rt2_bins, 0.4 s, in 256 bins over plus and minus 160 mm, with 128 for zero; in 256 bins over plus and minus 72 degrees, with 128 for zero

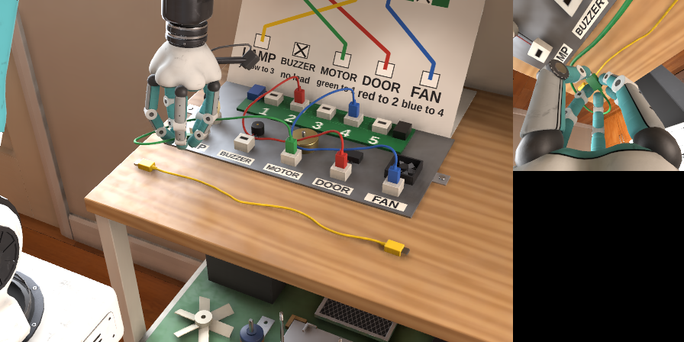R 524 45 893, -20 3 -98, -96 18 20, 32, tips 0 -33 146, 15 -6 150, 13 16 147, -11 15 147, -14 -4 151. Base. Camera -264 -532 1583, 68 39 -62, 47 -88 -4

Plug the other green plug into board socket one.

0 130 133 107 128 129 131 204 128 128 128 128 128 128 128 128 128 128 128 128 128 128 128 128 128 128
